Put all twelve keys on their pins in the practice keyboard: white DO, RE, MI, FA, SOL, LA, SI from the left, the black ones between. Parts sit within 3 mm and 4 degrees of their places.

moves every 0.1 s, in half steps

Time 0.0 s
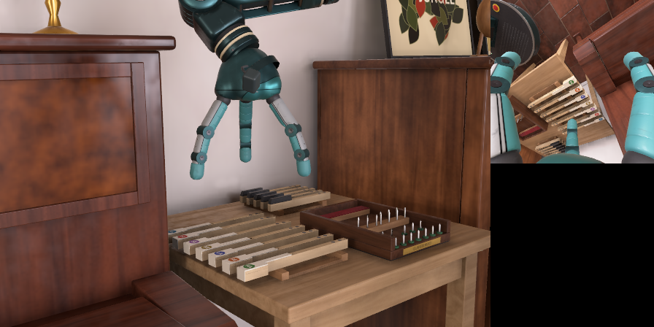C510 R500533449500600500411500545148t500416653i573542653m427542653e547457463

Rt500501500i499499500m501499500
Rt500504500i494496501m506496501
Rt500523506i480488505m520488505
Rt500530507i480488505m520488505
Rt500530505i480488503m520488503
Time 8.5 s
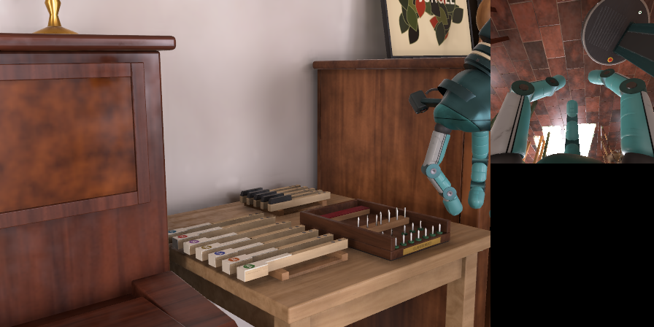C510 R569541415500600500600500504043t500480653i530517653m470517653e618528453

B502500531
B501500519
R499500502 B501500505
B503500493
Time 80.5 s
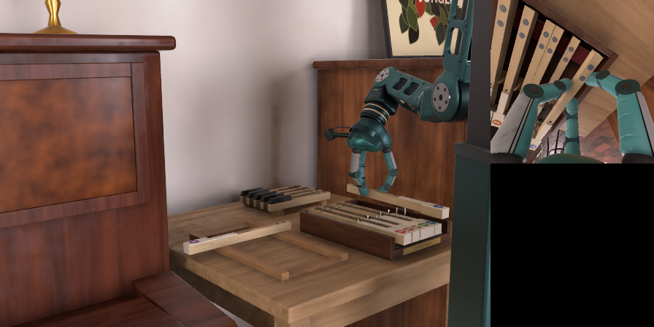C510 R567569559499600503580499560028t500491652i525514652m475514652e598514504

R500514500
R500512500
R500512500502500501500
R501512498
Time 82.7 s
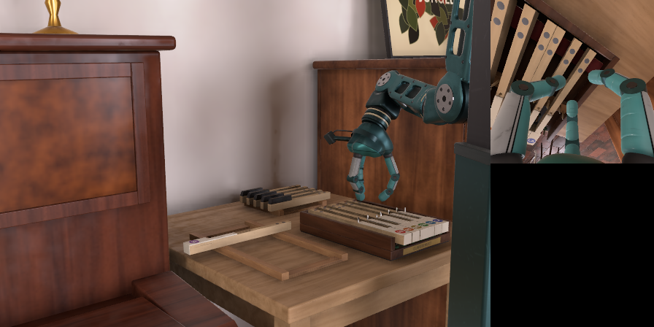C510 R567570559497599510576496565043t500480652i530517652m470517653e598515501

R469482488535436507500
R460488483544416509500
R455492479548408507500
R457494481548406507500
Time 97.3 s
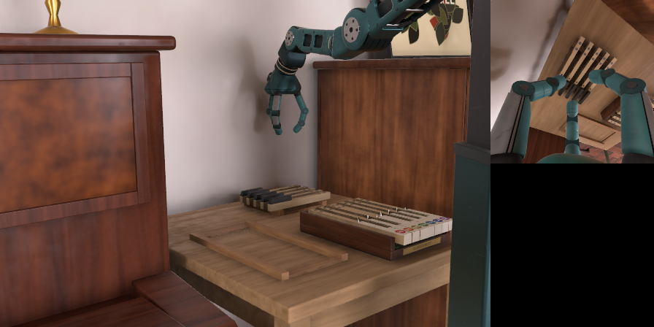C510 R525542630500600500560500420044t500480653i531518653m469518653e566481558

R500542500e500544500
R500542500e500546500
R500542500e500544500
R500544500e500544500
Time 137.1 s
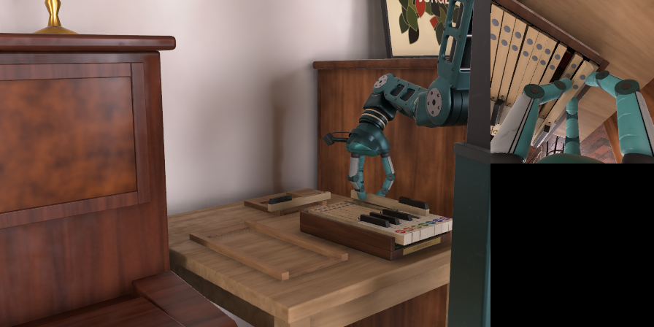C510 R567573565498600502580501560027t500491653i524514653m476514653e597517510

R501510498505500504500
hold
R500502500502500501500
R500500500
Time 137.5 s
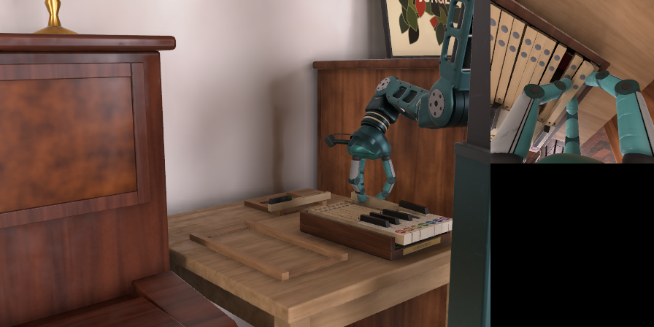C510 R568574565496600504580501560027t500491653i524514653m476514653e597517508

hold
Rt500496499i505503500m495503500
hold
Rt500496499i504502499m496502499
Rt500496499i505503500m495503500
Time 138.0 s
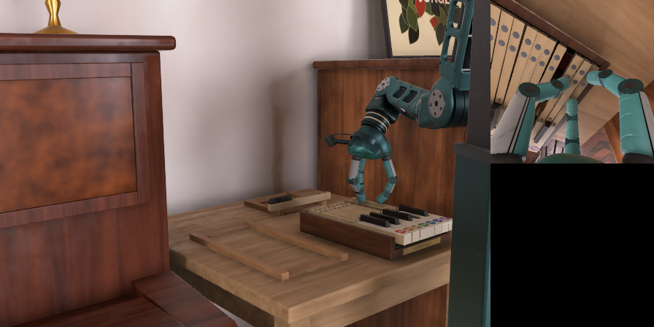C510 R568574565496600504580501560036t500487652i528516652m472516653e597517508

Rt500494500i502501500m498501500
Rt500494501
hold
hold
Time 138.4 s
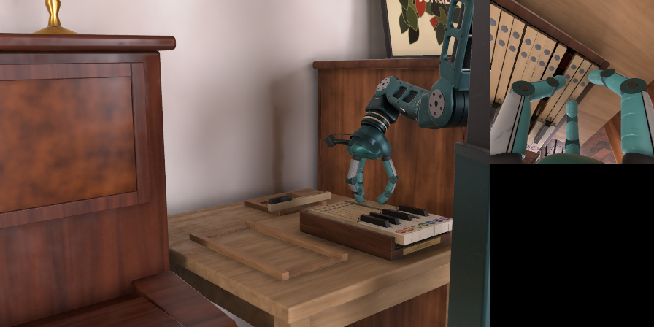C510 R568574565496600504580501560044t500480653i530518652m470518653e597517508

hold
hold
R499490502500502500500
R495480506501506498500
R486476524499526494500
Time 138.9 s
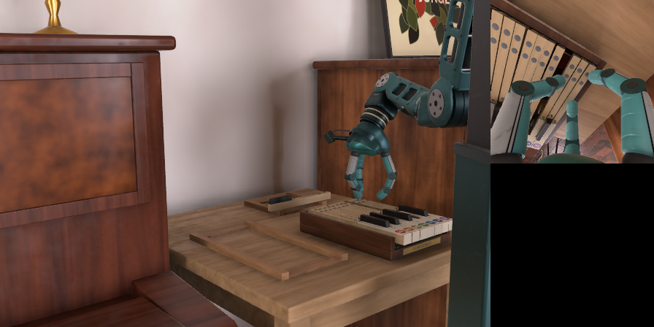C510 R567571566497600505582500557044t500480653i530518652m470518653e597517508

R475476544499548489500
R459484567497574488500
R445492584497596490500
R440498591498606496500
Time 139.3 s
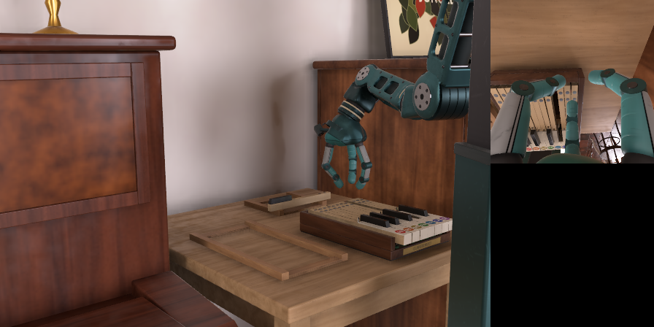C510 R558568581507600500600493501044t500480653i530518652m470518653e593515517

R439500592500608500500
R441506593502604504500
R443512590505598507500
R449522577508578509500
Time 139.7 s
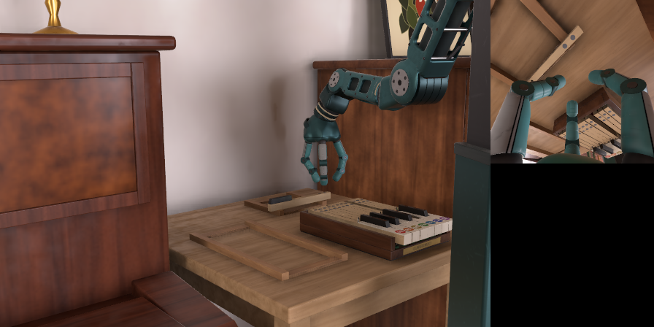C510 R545571602502600497571496430044t500480653i530518652m470518653e583506531

R459528562509556507500
R477528535508532503500
R492520514506514502500
R502514501
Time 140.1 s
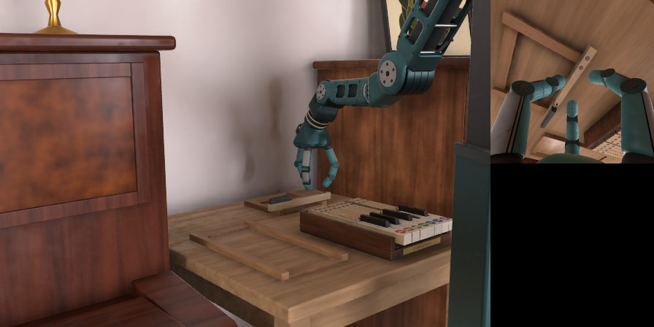C510 R542575607500600500560500420044t500480653i530518652m470518653e580504535

hold
hold
R500500500
R500502500
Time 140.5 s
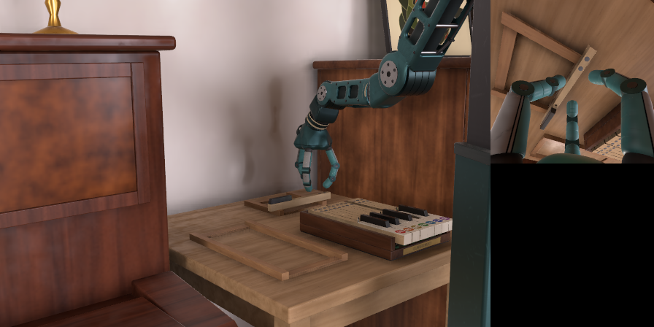C510 R542575607500600500560501420044t500480653i530518652m470518653e580504534

R500516500
R500530500
R500530500
R500522500
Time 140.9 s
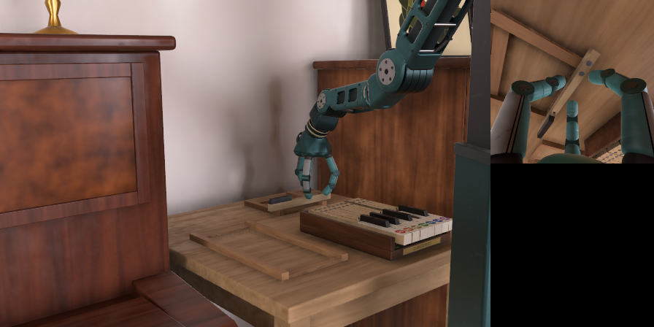C510 R542581607500600500560500420044t500480653i530518652m470518653e580503536

R500516500
R500512500
R500508500
hold
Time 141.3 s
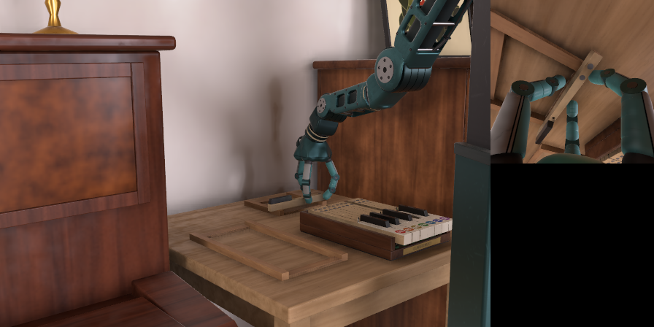C510 R542583607500600500560500420044t500480653i530518652m470518653e579502537

hold
hold
Rt500505500i495497500m505497500
hold
Rt500505500i495497500m505497500
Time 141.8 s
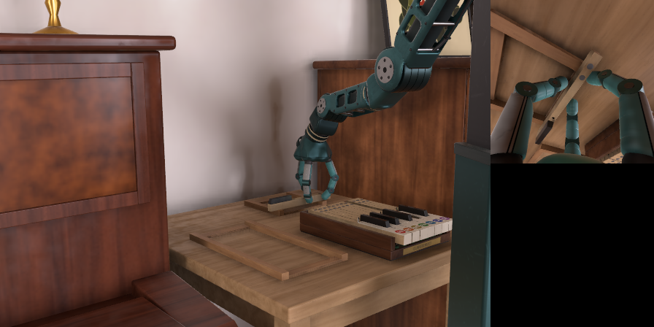C510 R542583607500600500560501420035t500484653i526515652m473515653e579502537

Rt500507499i496498500m504498500
Rt500507499
Rt500508498
Rt500508498m502499500
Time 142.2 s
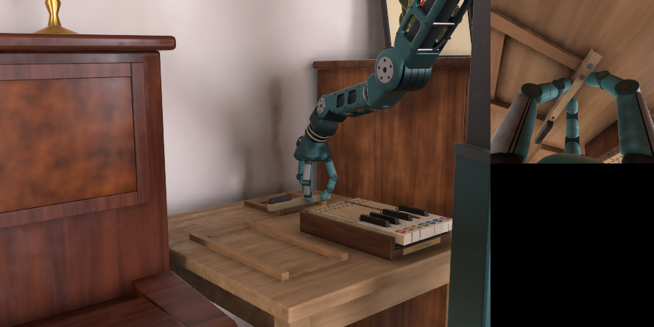C510 R542583607500600500560501420029t500489653i525514653m475514653e579502537

Rt500508498i498499500m503498499
Rt500509497i497498499m504498498
Rt500510496i496497499m505497498
Rt500513494i495497499m506496498
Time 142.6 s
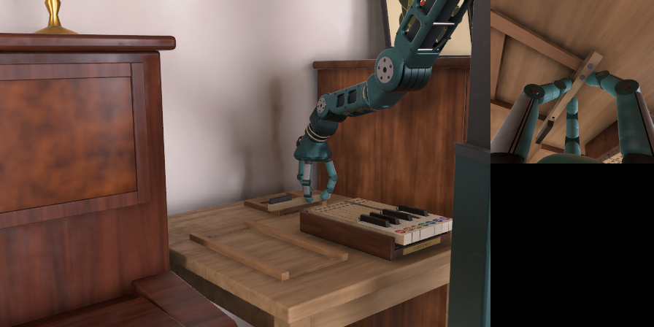C510 R542583607500600501560501420028t500490653i525514653m475514653e579502537

Rt500514492i494496498m507496498
R500498500
R500488500
R500474500
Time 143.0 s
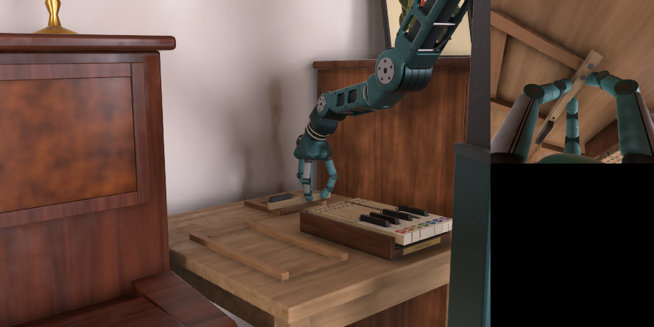C510 R542581607500600500560501420027t500491653i524514653m476514653e579502536

R502456497498498499500
R506442489497492498500
R517442470494476495500
R529456444490456490500
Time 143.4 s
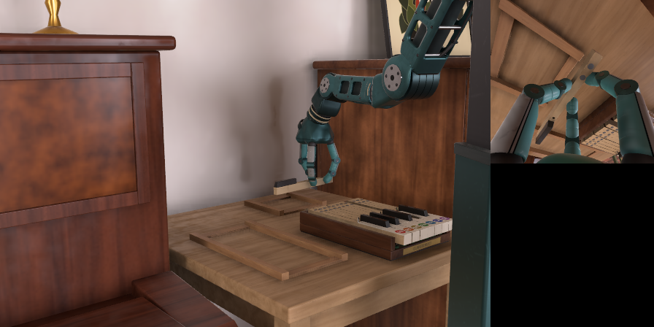C510 R545570603503600498569497428027t500491653i524514653m476514653e582506532

R538472420489434488500
R545482405490416490500
R550490399494404495500
R551494397496398499500
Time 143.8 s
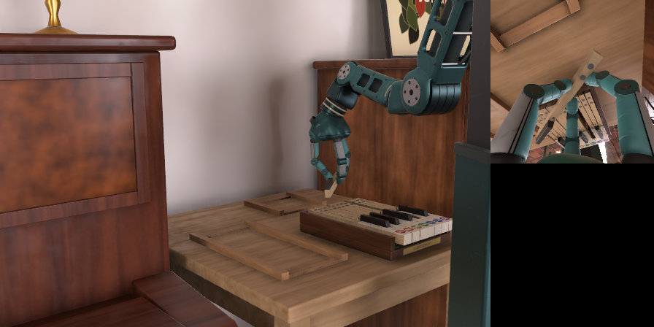C510 R554566582510599498598489482027t500491653i524514653m476514653e588512521

R551496397498398506500
R550498402498402512500
R544504410499414514500
R534510425499430514500
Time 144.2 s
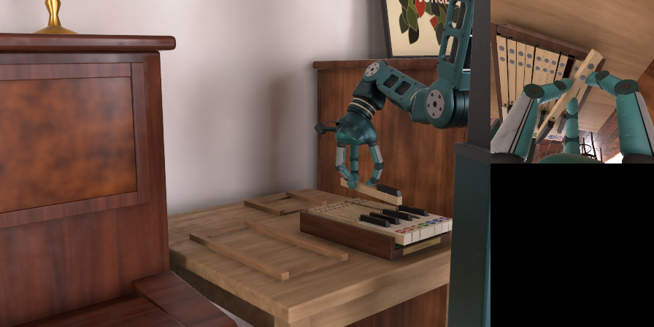C510 R563566562502600504588497547027t500491653i524514653m476514653e596517507

R521514451498456509500
R512516476498478503500
R503512492497492500500
R501504498
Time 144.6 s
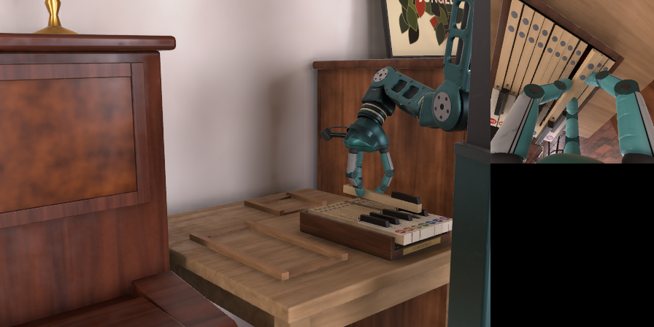C510 R565569557498600503580500560027t500491653i524514653m476514653e598518503

R500500500497500500500
hold
hold
R498506499502500497500
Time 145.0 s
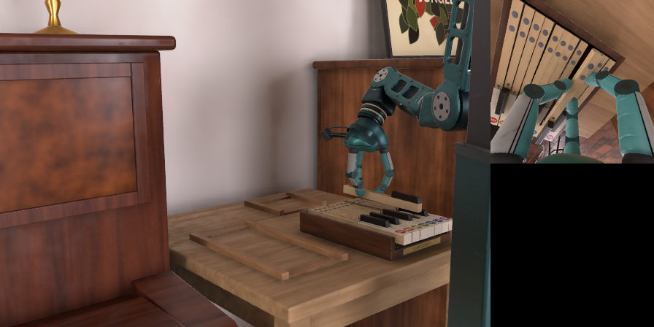C510 R565569557498600502580500560027t500491653i524514653m476514653e597518503

R498512499504500495500
R498514499
R500512500503500500500
R500512500
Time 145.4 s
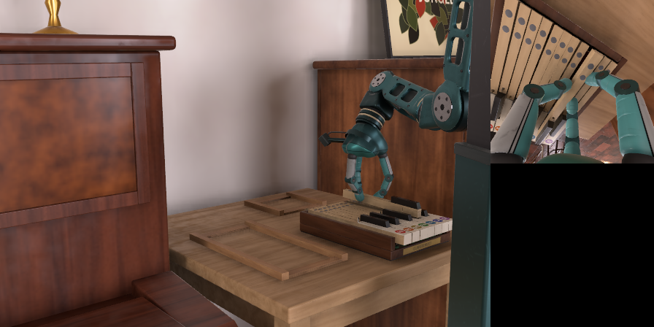C510 R565572557500600505580497560027t500491653i524514653m476514653e597518502

R501512498502500501500
R501510498503500502500
R501508498505500504500
hold
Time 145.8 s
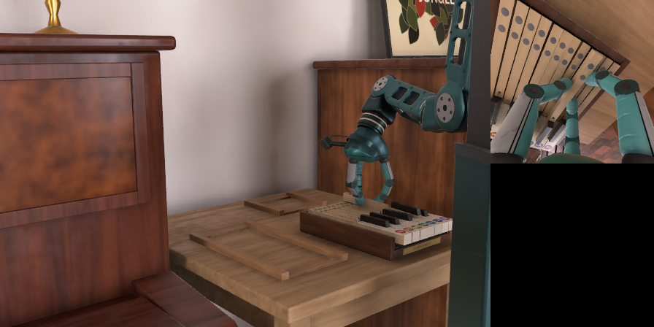C510 R565574557498600507580498560027t500491653i524514653m476514653e598519500

R500502500
hold
hold
Rt500497499i505503500m495503500
Rt500496499i504502499
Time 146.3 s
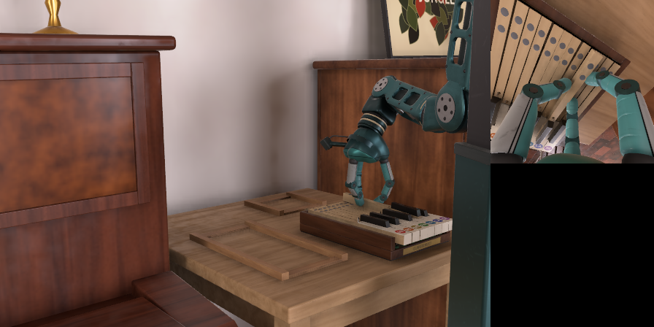C510 R565574557498600507580497560031t500489652i526515653m474515653e598519500

Rt500496499i504502499m496502499
Rt500496499i505503500m496503499
Rt500495500i503502501m497502500
Rt500493501i501501501m498501501
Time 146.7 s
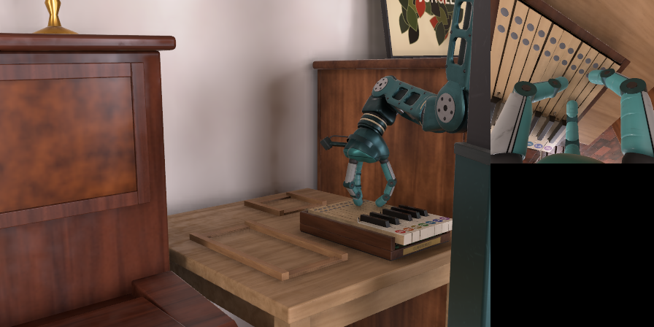C510 R565574557498600507580497560042t500483652i531518653m469518652e598519500

Rt500496501
Ri499500500m501500500
Rm501499500
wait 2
R500490500t500487500i498499499m502499500
R499480502t500481500i503502499m497502500
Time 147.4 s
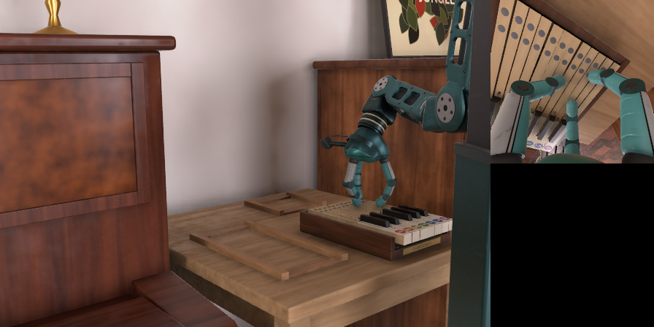C510 R565573557498600507580497560044t500478653i530517653m470517653e598519500

R495466506t500479500i508504500m492505500
R490458513
R476460530i505503500
R464466545
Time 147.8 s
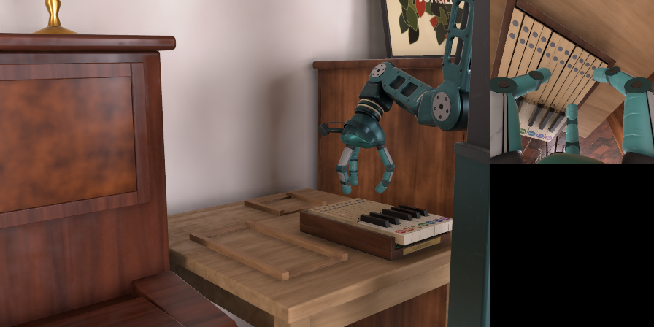C510 R562565560498600507580497560069t500457653i537521653m463521653e597518504

R458472553
R458474553
R465480544
R476484530
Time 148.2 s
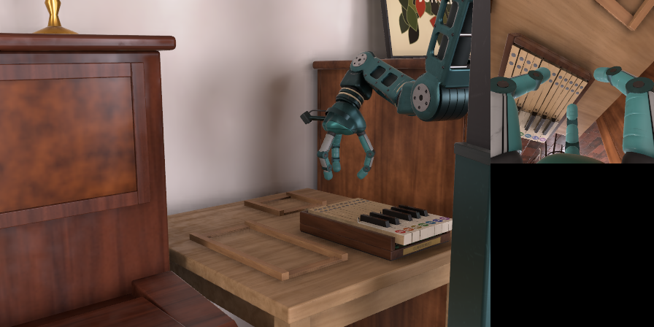C510 R554560571498600507580497560070t500457653i537522652m462522653e591514517

R490492513
hold
R500500500
hold
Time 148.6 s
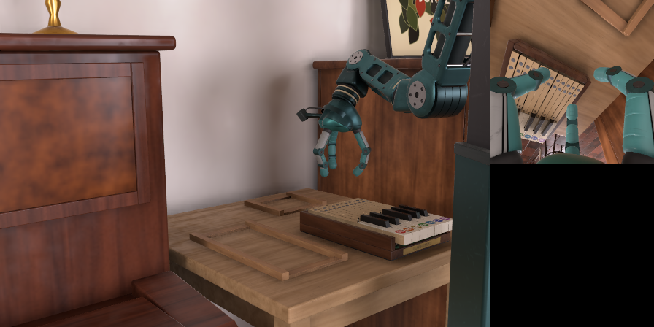C510 R553559573498600507580498560070t500457653i537522652m462522653e590514519

hold
hold
hold
hold
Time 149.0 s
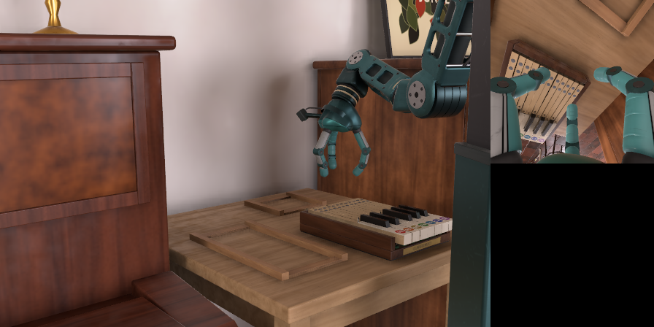C510 R553559573498600507580497560070t500457653i537522652m462522653e590514519

hold
hold
hold
hold
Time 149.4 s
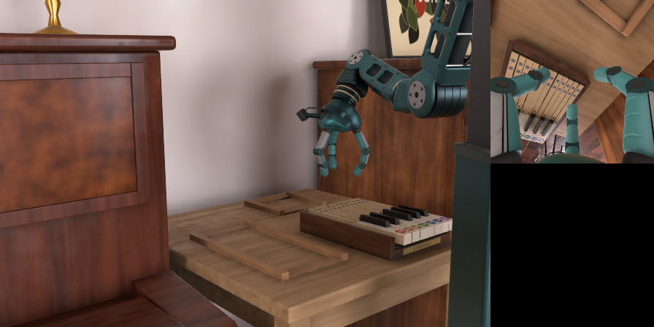C510 R553559573498600507580497560070t500457653i537522652m462522653e590514519

done
